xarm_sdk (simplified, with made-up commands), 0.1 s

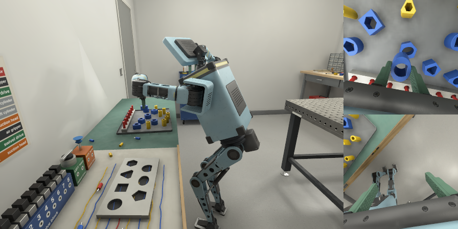R 307 -303 331, 0 1 -100, 0 -100 -1, 110. L 573 71 105, 1 0 -100, -54 84 -1, 41. Base. Camera -347 1202 528, 48 -81 -33, -87 -49 -4
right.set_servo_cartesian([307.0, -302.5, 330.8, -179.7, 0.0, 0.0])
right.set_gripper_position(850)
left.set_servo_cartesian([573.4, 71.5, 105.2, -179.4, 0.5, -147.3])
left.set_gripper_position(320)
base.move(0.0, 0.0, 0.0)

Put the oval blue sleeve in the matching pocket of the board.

right.set_servo_cartesian([307.0, -302.4, 330.9, -179.8, 0.0, 0.0])
left.set_servo_cartesian([532.3, 127.5, 108.2, -180.1, 0.2, -140.3])
left.set_gripper_position(255)
base.move(-0.1, 0.0, 0.0)
